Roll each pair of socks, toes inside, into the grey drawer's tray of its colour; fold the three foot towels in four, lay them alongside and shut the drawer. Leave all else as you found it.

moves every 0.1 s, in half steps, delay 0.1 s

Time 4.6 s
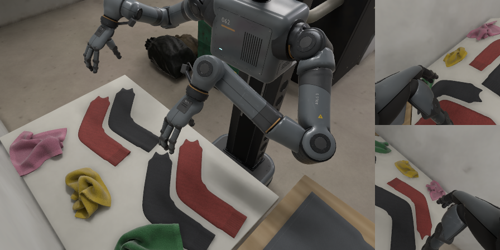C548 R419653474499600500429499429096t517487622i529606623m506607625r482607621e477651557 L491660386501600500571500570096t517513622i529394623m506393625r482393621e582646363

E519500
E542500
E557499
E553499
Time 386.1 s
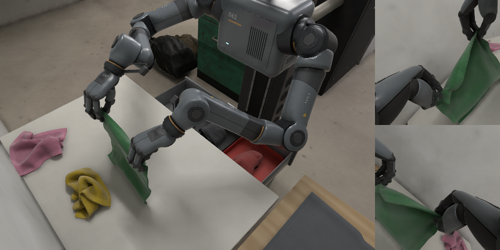C548 R431652400486596476438472427000t517544621i524556625m506556624r487551621e453640516 L465662363475596488587528540000t518455621i525440625m506442625r487448621e577664388

R526530525505500494500 L528530523503500494500
R528530526505500494500 L528532526504500493500
R529532527505500494500 L529532527504500493500
R529532527507500496500 L528532526503500491500
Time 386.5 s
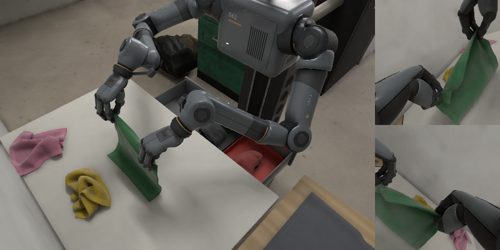C548 R437659405489597479437477426000t517544621i524556625m506556624r487551621e455643521 L472669369479597491588523541000t518455621i525440625m506442625r487448621e583668391

R529532527507500496500e505504524 L528532526503500491500t503476488
R529534527507500496500e505504524 L529534527504500493500
R531536529505500494500e508508524 L531536529504500493500
R532538527505500494500 L529538530504500493500i498521491m500510495
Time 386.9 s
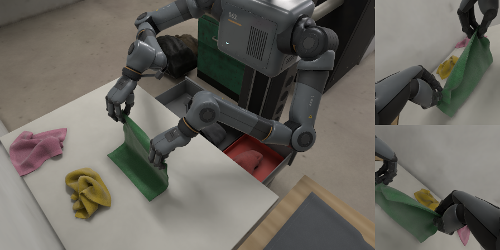C548 R444666411493598484437483425000t517544621i524556625m506556624r487551621e456644526 L478676374484599493589517541000t518455621i525439625m506442625r487448621e588671394

R529534527507500496500 L526536527504500493500
R526532525507500496500 L526532525504500493500
R522526520504500496500 L522526520503500494500
R518520516504500496500 L516520515501500496500
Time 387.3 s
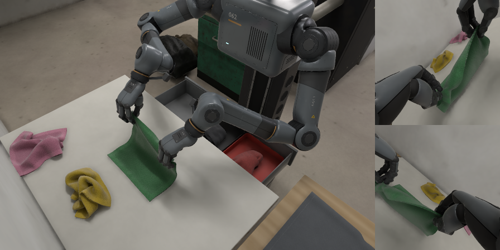C548 R450674417496599488436488424000t517544621i524556625m506556624r487551621e458647531 L484684380489599496590511542000t518455621i525439625m506442625r487448621e593674397

R509512508 L509512508
hold
hold
hold
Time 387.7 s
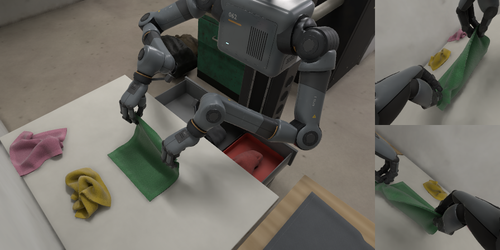C548 R452676418497599489436490424000t517544621i524556625m506556624r487551621e459648532 L486686382491599496590510542000t518455621i525439625m506442625r487448621e595675398

hold
R501498501
R499500499 L499500499
R493504490503500500500 L494502495501500496500
R484506482506502497500 L490504490503500494500
R475510474507502496500 L487506485504498493500
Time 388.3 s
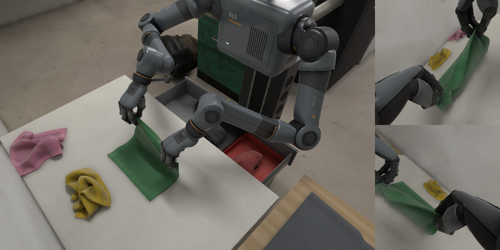C548 R451676417498600490436491424000t517544621i524556625m506556624r487551621e459648531 L485686381493600496591508542000t518455621i525439625m506442625r487448621e594675398

R472514471510502495500 L485508484505498491500
R472516471510502495500 L484508482505498491500
R472518471507502496500 L484510482503498491500
R472520474507502496500 L485512484503498491500
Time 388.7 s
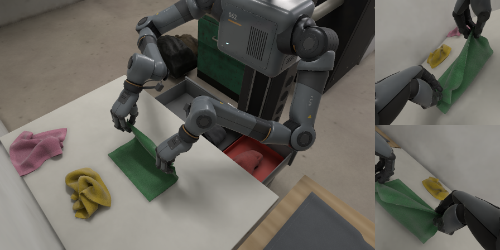C548 R445679411502600497434499425000t517544621i524556625m506556624r487551621e457647523 L482688378499600500590501543000t518455621i525439625m506442625r487448621e589673396

R475522474507500496500 L484514485504498493500
R477528475506500497500 L484518485503498494500
R478530477506500497500 L485520484503498494500
R481530479506500497500 L487522485503498494500
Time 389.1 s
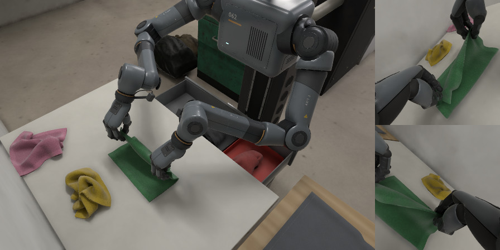C548 R439685406505600502434505425000t517544621i524556625m506556624r487551621e457648515 L479692374504600502589495545000t518455621i525439625m506442625r487448621e584671394

R482532484504500498500e501498476 L488520489501498496500
R485534486504500498500 L491522492501498496500
R487536488504500498500 L491522492503498497500
R488536489503500500500 L493524493503498497500
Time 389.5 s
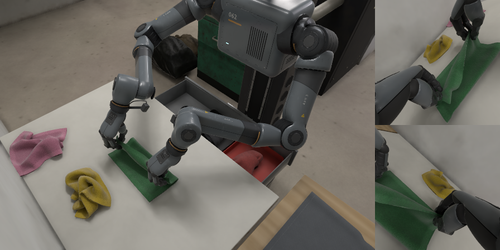C548 R436692402507600506434510425000t517544621i524556625m506556624r487551621e457648509 L476696372508600504588491546000t518455621i525439625m506442625r487448621e580670394

R490534490503500500500 L494524495
R494528495503500500500 L496520496501500499500
R496520496 L497514497501500499500
R499512499
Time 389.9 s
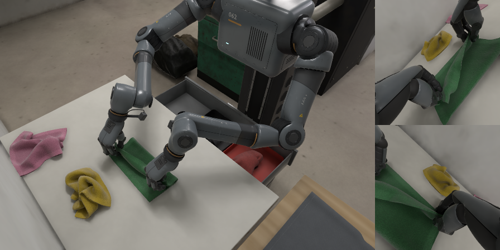C548 R434699400508599508434511426000t517544621i524556625m506556624r487551621e459649506 L475701371510599506588489546000t518455621i525440625m506442625r487448621e579670394

L500502500
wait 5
Lt503478489i498520492
L499502499t501488495i499514495m500506497r500498500
L499500499t499505501i500504498m500500499r499493500
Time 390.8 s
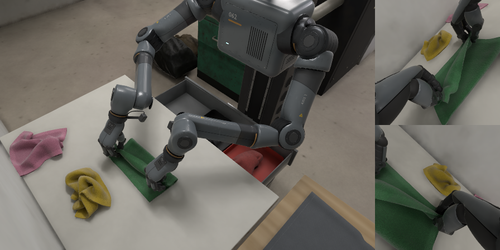C548 R434700400508599508434511426000t517544621i524556625m506556624r487551621e459650505 L475701371510599506588489546000t518455621i525440625m506442625r487448621e579670394

L499498499499500501500t499510502i500501499m500499499
L497498497t499518502i500495499m500493499r499491500
L497498497499500501500t499513502i500497500m500497500r500497500
L497494497497500503500t500512501i501493501m500493501r499493500
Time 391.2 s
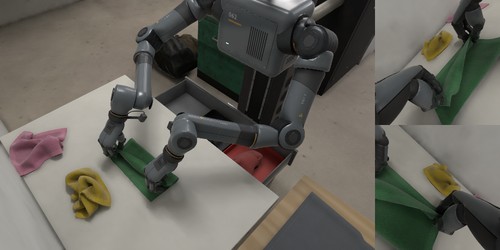C548 R434700400508599508434511426000t517544621i524556625m506556624r487551621e459650505 L475701370509599505588490546011t517467623i525439624m506439624r486439621e579670394

L497490497t500503500i500497500m500497500r500496500
L498488496499500504500t500506500i501492500m500492500r499491500
L498482496499500504500t500500499i500498500m500498500r500498500
L501480496499500504500t500505500i501494500m500494500r499494500
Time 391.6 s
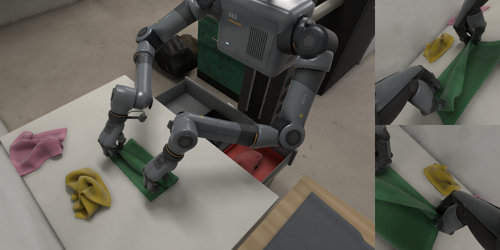C548 R434700400508599508434511426000t517544621i524556625m506556624r487551621e459650505 L474699369506600504588493546025t517474624i525433624m506433624r486432621e579669394

L501478496499500504500t500502500i500498500m500498500r500498500
L503478497497500503500t500508500i501493500m500492500r499492500
L504474498497500503500t500502500i500498500m500498500r500498500
L508470497499502504500t500507500i501494500m500494500r499493500
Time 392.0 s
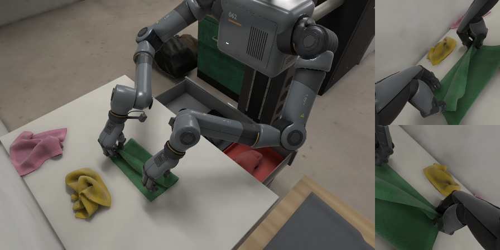C548 R434700400508599508434511426000t517544621i524556625m506556624r487551621e459650505 L474694368504600502588496547035t517479623i526427625m506427624r485427621e579669393

L510466495499504504500t500502500i500498500m500498500r500498500
L511466494497504503500t500507500i501494500m500494500r499494500
L511468494497502503500t500502500i500498500m500498500r500499500
L510474495499502501500t500504500i500496500m500496500r500496500
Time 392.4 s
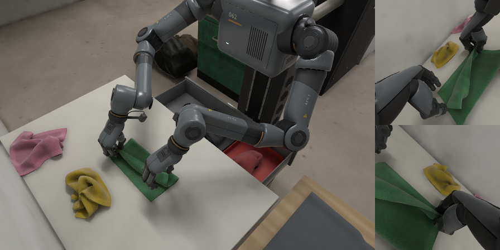C548 R434700400508599508434511426000t517544621i524556625m506556624r487551621e459650505 L476687367501600500590499545045t517484623i526423625m506422624r485422621e581669392

L508480497499502501500
L504486498
hold
L500500500
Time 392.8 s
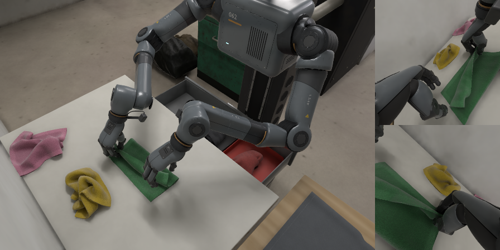C548 R434700400508599508434511426000t517544621i524556625m506556624r487551621e459650505 L477683367500600499590500544050t517486623i527420625m506420624r484420621e582668391

hold
Rt504524488
R499500499t503517493i499487495m500494498r500502500
R497500497t501502499i500496498m500499500r499506500
R496502496t500489502i500505500m500505501r499508500
R494502495t500490503i500503500m500502501
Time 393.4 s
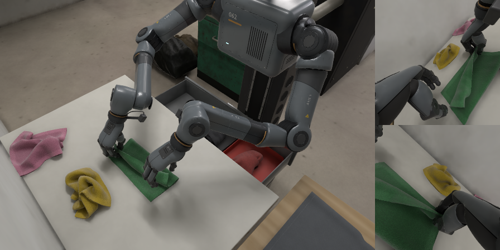C548 R433700400508599508434511426000t517543621i524557625m506557624r487554621e459650505 L477683367500600500590500544050t517486623i527420625m506420624r484420621e582668391

R494502495t500484503i501508500m500508501r499509500
R494502495t500491501i500503500m500503500r500504500
R493502493t500492500i501507500m500507500r499508500
R493500493t500500499i500501500m500501500r500501500
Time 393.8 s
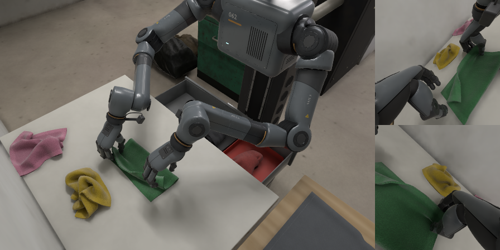C548 R432700399508599508434511426017t517529624i525563625m506563625r486562621e459649503 L477683367500600500590500544050t517486623i527420625m506420624r484420621e582668391

R491498492t500496500i501506500m500506500r499506500
R490498490t500499500i500502500m500502500r500502500
R490496490499500501500t500493500i501507500m500507500r499508500
R491496492t500498500i500502500m500502500r500502500
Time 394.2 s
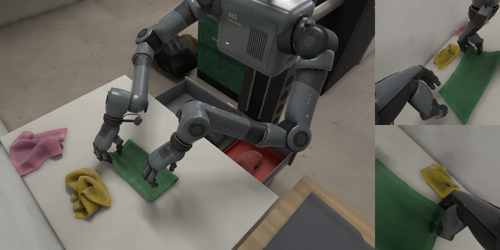C548 R430700397508599508434511425025t517526624i525567625m506567625r486567621e459649501 L477683367500600500590500544050t517486623i527420625m506420624r484420621e582668391

R491494495497498503500t500493500i501506500m500506500r499507500
R494492497497496503500t500499500i500501500m500501500r500501500
R496484499496492504500t500494500i501506500m500507500r499506500
R494478497496488504500t500499500i500501500m500502500r500501500
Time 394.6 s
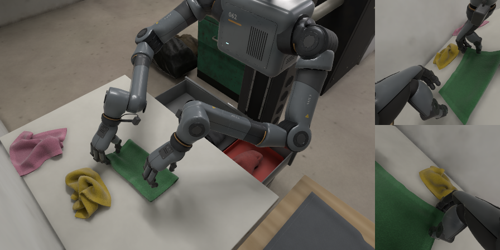C548 R428699396506600507436509424034t517521624i526572625m506572625r485573621e459648500 L477683367500600500590500544050t517486623i527420625m506420624r484420621e582668391

R493474499494484503500t500493500i501507500m500507500r499506500
R496470499494480503500t500498500i500501500m500501500r500501500
R496472502494478503500t500493500i501507500m500506500r499506500
R497476503496478502500t500499500i500501500m500501500r500502500
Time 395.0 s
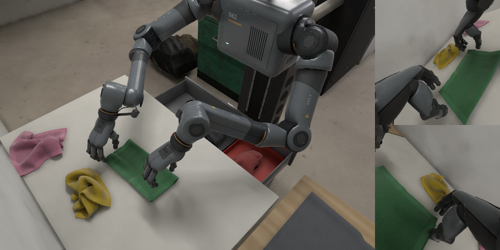C548 R427693395502600503446504416044t516517624i526577625m506577625r485577621e457646503 L477683367500600500590500544050t517486623i527420625m506420624r484420621e582668391

R500480508497474500500t500493500i501507500m500506500r499507500
R505480513497472500500t500499500i500501500m500501500r500502500
R506482520499468501500t500493500i501506500m500506500r499506500
R509482522499466501500t500498500i500501500m500502500r500501500e487476529
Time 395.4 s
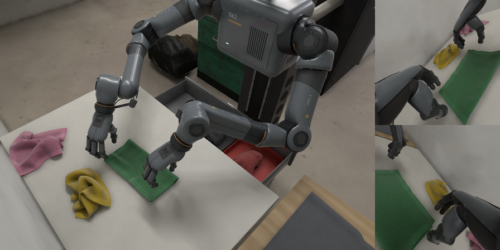C548 R428688397501600501464501407053t516512624i527582625m506581625r484582621e455643507 L477683367500600500590500544050t517486623i527420625m506420624r484420621e582668391

R509484525499466499500t500493500i501507500m500507500r499506500
R509484525499466499500t500498500i500502500m500502500r500502500
R512486525499466499500t501493500i501507500m500507500r499507500
R511488524500470500500t501497500i500502500m500502500r500503500
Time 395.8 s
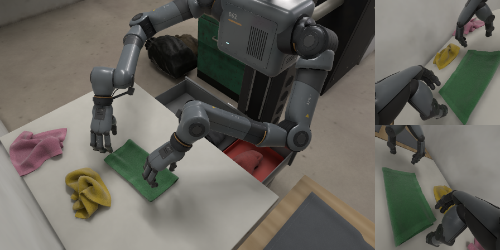C548 R430685402500600500490500401063t516507624i527587625m506587625r484587621e453639513 L477683367500600500590500544050t517486623i527420625m506420624r484420621e582668391

R511490521500474500500t500494500i501506500m500506500r499506500
R508494518500480500500
hold
R500498503
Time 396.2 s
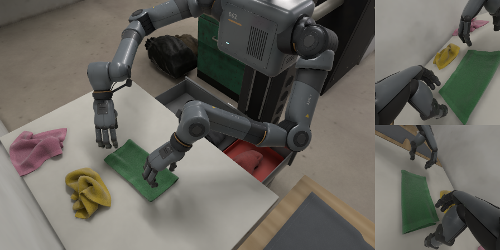C548 R432683407499600500507500400075t517501624i528592625m506592625r483592621e452637517 L477683367500600500590500544050t517486623i527420625m506420624r484420621e582668391

R500500500501500499500
hold
hold
R508500491500492500500t500502500i500498500m500498500r500498500
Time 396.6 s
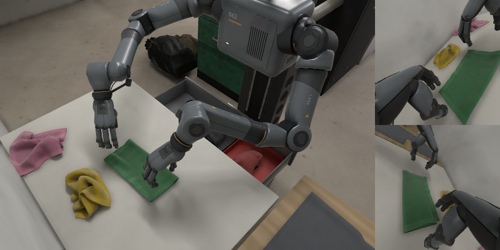C548 R432683407500600500508500400076t516500624i528593625m506593625r483593621e452637517 L477683367500600500590500544050t517486623i527420625m506420624r484420621e582668391

R519502482500482500500t500506500i500497500r500495500
R529504472499476499500t500501500i500498500r500498500
R533506465497472500500t500504500i500495500m500495500r500495500
R535508462499468501500t500503500r500496500
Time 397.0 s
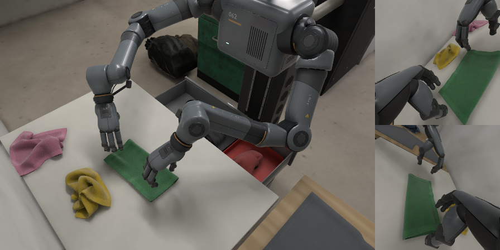C548 R436684402500600499522499402071t517504624i528590625m506591625r484590621e452637513 L477683367500600500590500544050t517486623i527420625m506420624r484420621e582668391

R538510462500464500500i500495500m500495500r500495500
R537512463500466500500t500503500i500495500m500495500r500496500
R536512465500468500500t500503500i500495500m500495500r500495500
R534516466499468499500t500503500m500496500
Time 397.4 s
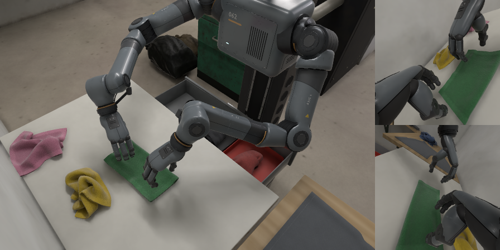C548 R444686394500600499546499411061t517507624i527584625m506585625r484584621e454638502 L477683367500600499590500544050t517486623i527420625m506420624r484420621e582668391

R531522466499468499500t500503500i500496500m500496500r500496500
R530526468500468500500t500504500r500498500
R529528469500470500500t500504500r500498500
R523528475500476500500t500504500
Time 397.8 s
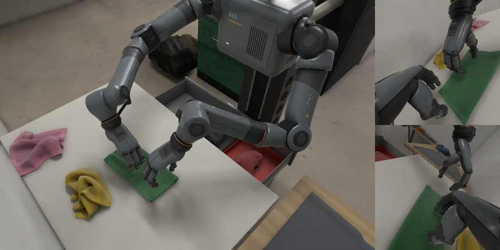C548 R451691387501600499566498425053t517511624i527580625m506580625r484580621e458639489 L477683367500600499590500544050t517486623i527420625m506420624r484420621e582668391

R516526485500484500500t500507499i500495499m500497499
R508522494499492501500t500501500i500499500m500499500
R501520499
R499520501t500498500m500501500
